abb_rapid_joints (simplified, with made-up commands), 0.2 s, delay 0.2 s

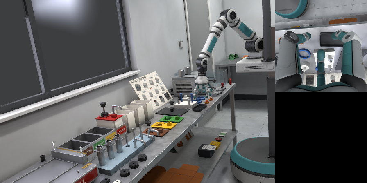R joints -56 38 106 -6 35 29, 365 432 102, 7 -1 -100, 84 53 5, 90, tips 0 -57 147, 54 -18 146, 50 67 147, 11 -15 113, -80 -27 146. Torso joints 699. Base. Camera -370 2267 616, 58 -79 -21, -82 -56 -14
MoveAbsJ [-56.4,38.5,105.5,-6.4,34.5,29.4], v10, fine, tool0;
g_MoveTo 89.8;
Set_thumb [0.0,-57.1,146.8];
Set_index [54.4,-17.8,146.4];
Set_middle [49.7,67.1,146.8];
Set_ring [10.5,-14.7,113.2];
Set_little [-80.2,-26.6,146.3];
Set_torso [698.8];
Set_base [0.0,0.0,0.0];

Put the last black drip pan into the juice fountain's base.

MoveAbsJ [-61.0,42.2,97.7,-5.7,38.4,33.6], v200, fine, tool0;
g_MoveTo 89.7;
Set_thumb [0.0,-57.3,146.8];
Set_index [53.8,-17.3,146.8];
Set_middle [49.7,66.8,146.8];
Set_ring [10.5,-14.8,112.6];
Set_little [-80.4,-26.4,146.6];
Set_base [0.0,0.1,0.0];
